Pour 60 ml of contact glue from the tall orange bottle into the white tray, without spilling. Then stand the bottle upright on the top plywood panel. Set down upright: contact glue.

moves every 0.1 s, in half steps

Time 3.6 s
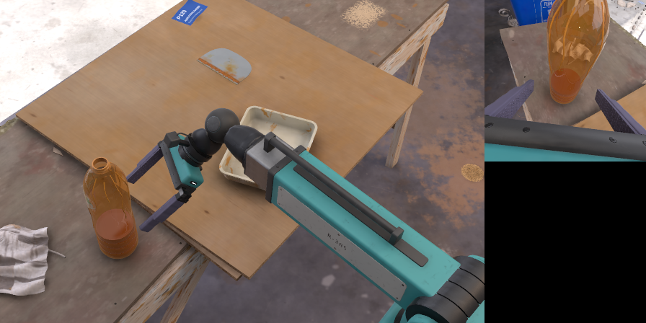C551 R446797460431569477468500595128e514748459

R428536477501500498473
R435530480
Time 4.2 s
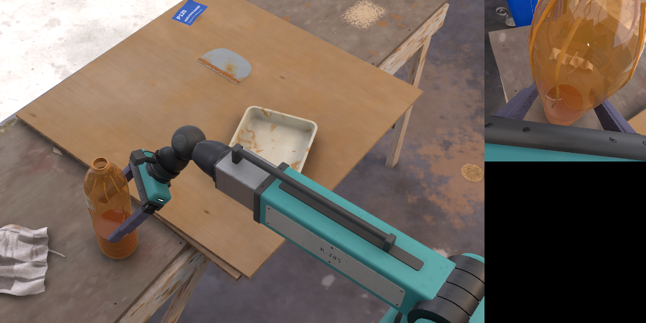C551 R431803455432570477468500595101e498754455

hold
hold
hold
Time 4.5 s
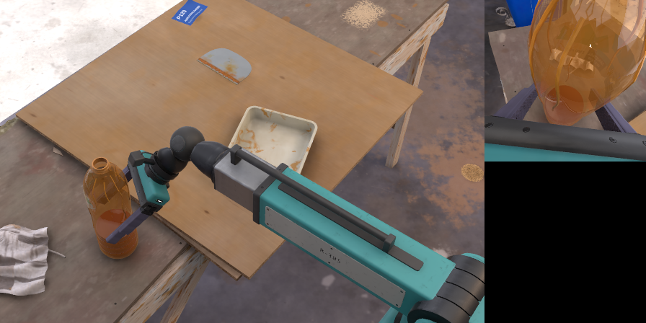C551 R431803454432569477468500595101e498754455

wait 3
R500500500500500500496
hold
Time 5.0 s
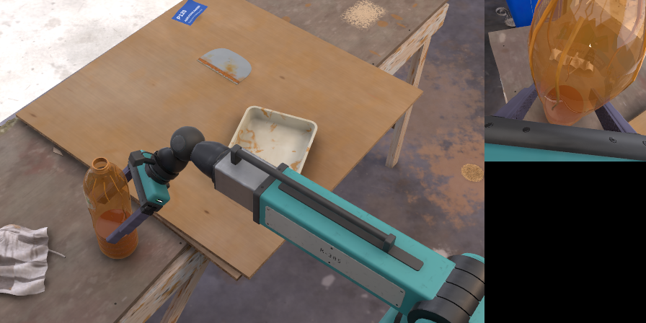C551 R431803454432569477468500595101e498754455

hold
R500500500500500500496
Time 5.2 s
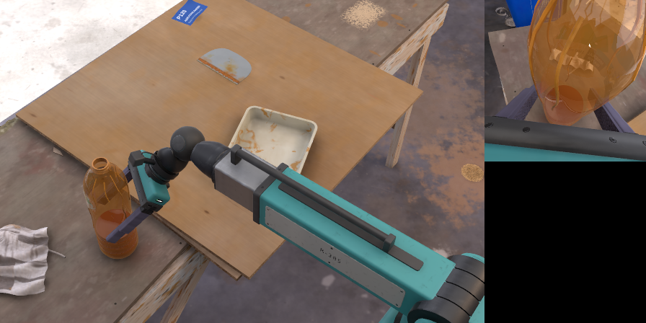C551 R430803454432569477468500595094e498754455

hold
R500500500500500500496
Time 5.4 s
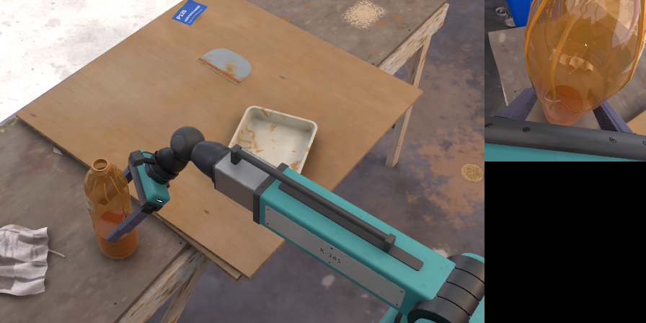C551 R430803455432569477468500595091e498754455

hold
R500500500500500500496
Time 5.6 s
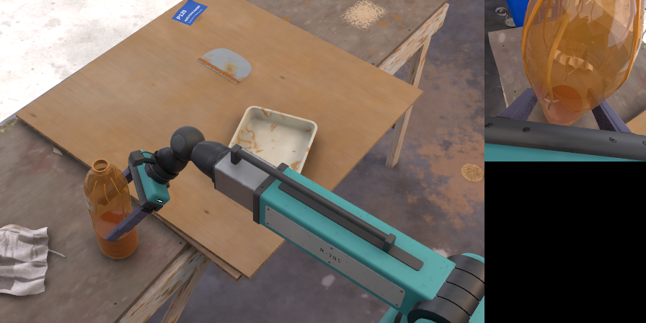C551 R430803455432569477468500595090e498754455

hold
R500500500500500500496
R500490500
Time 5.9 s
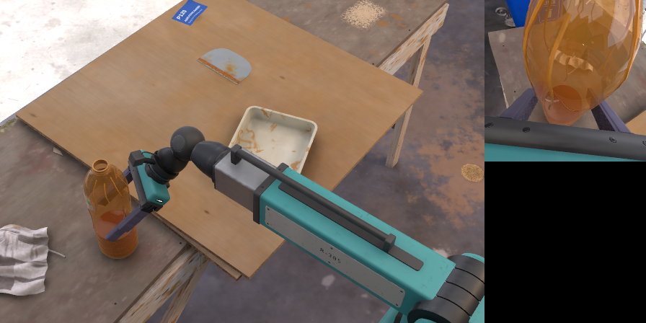C551 R431803455432569477468500595089e498754455

R502472501500500500506
R502448504
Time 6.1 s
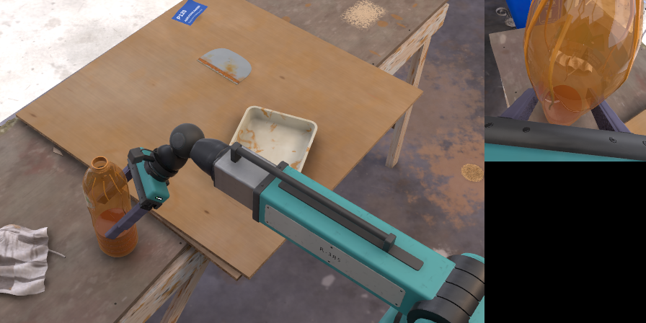C551 R431800455432570477468500595089e498752455

R506426509500500500506
R510420520
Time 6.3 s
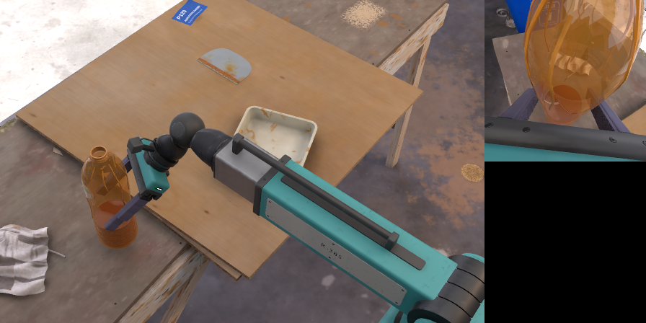C551 R431792456432570477468500595088e498746456

R516432529
R515454526
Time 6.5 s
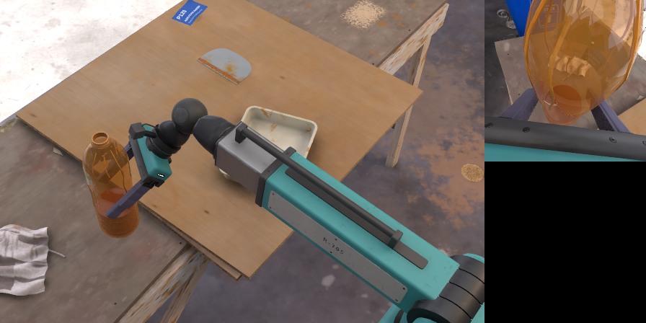C551 R433787458432570477468500595088e499740458

R508478513
hold
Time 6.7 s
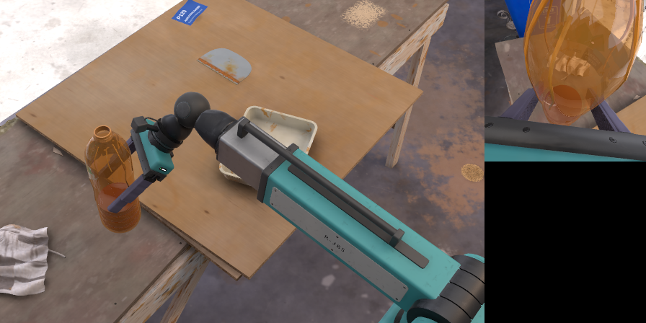C551 R434785460432570477468500595088e500738460

R500498500499500502506
hold
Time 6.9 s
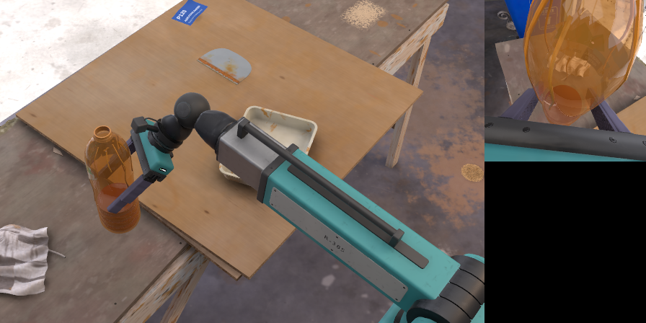C551 R433785460432569477468500595088e500738460

hold
hold
hold
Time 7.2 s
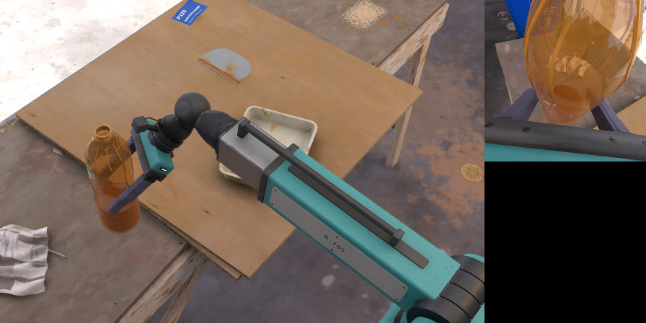C551 R433785460432569477468500595088e500738460

hold
R512498501494502498500
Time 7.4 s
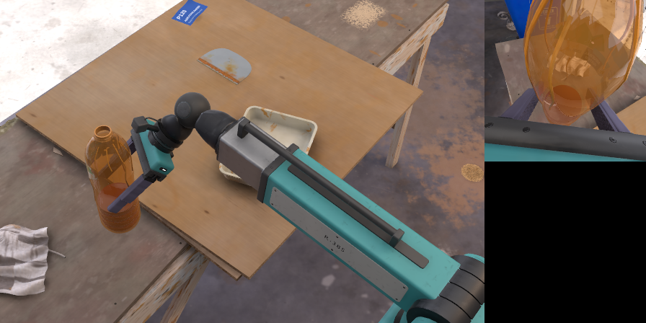C551 R434785460432569477468501595088e500738460

R526498502488504496500
R544496505479506495500
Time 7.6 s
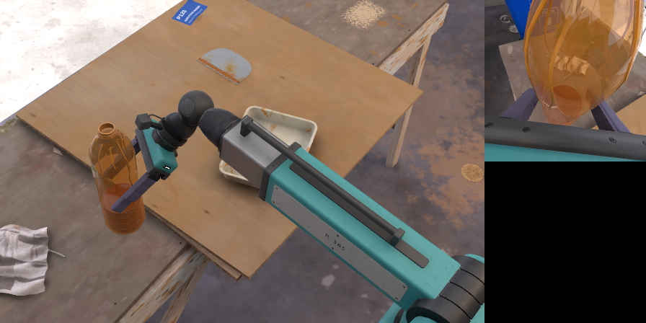C551 R437785460433569474470507595088e502738461

R554496508473508493500
R561498508469510492500
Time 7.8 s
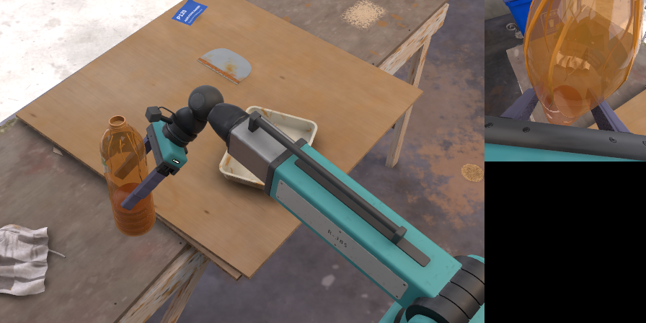C551 R443785461434568469474518595088e506739465

R563498509466510492500
R564498508465510494500
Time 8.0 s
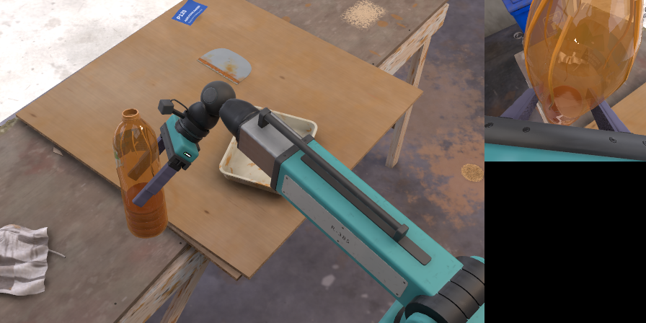C551 R450785462434565462478531592088e511740469

R564498508466510495500
R564500508465510497500
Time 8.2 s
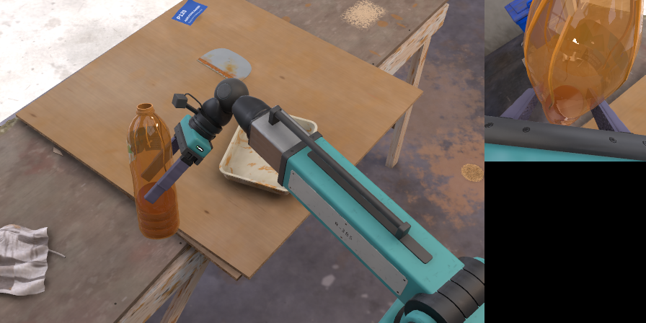C551 R456785463434561457482542589088e517742473

R564500508465510497500
R563500509465510497500
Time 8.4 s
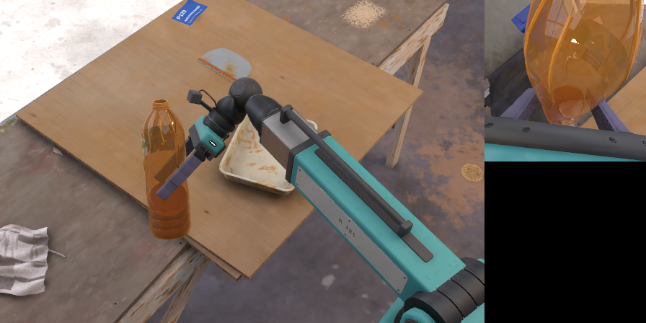C551 R463785464433556452485554583088e523746477

R563500509464510498500
R563500512463510500500
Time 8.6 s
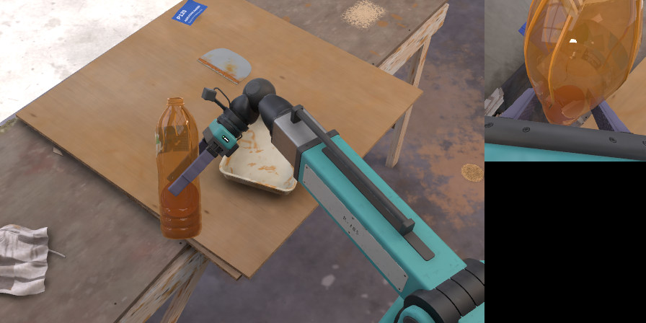C551 R470785465431550447489564576088e530749480

R563500512464510501500
R562500511464510501500
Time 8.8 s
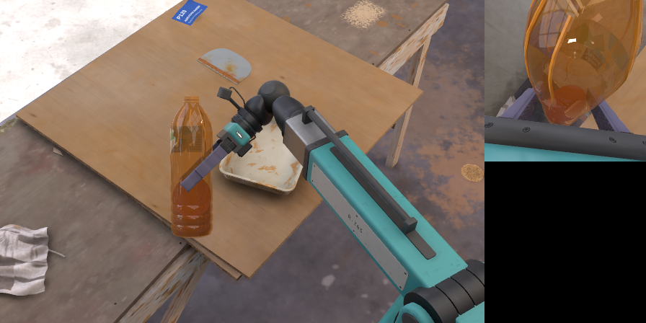C551 R476785467428542444491574567088e537754483

R563500509464510501500
R562502511465510504500
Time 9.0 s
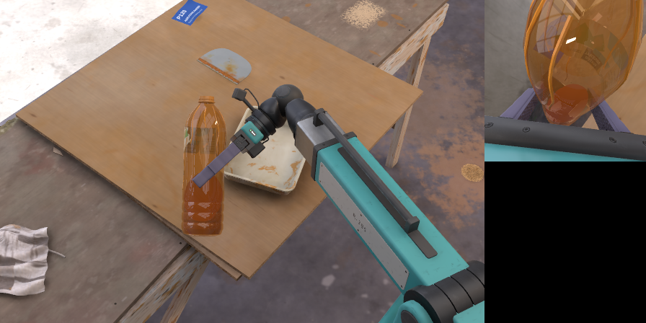C551 R483786468426534442493582557088e543758485

R560502512466512505500
R560502512465512504500
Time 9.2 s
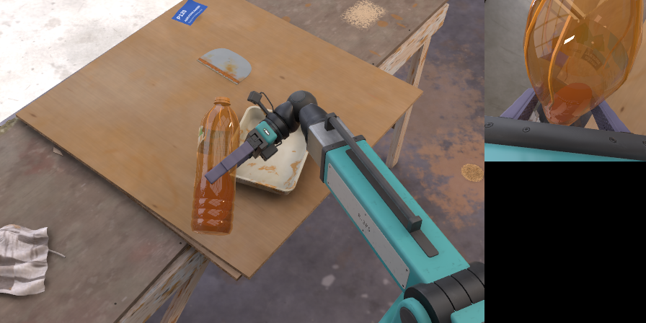C551 R488786469424528442493586550088e551764486

R560502512464510505500
R559502514464510508500
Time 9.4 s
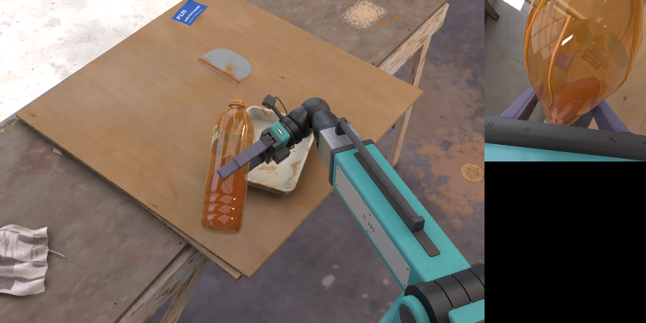C551 R496787470420516442493593535088e558769487

R559502514467512508500
R556502512470512507500
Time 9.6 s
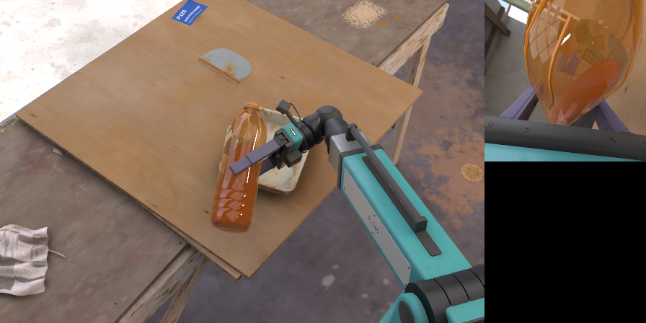C551 R502787472417507445492597525088e565775488

R550502512471510509500
R539502511477506508500
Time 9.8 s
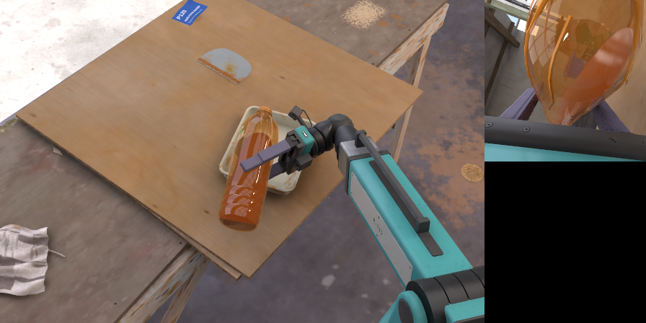C551 R507787473415499447489598515088e571780487

R527502507484504505500
R513500502
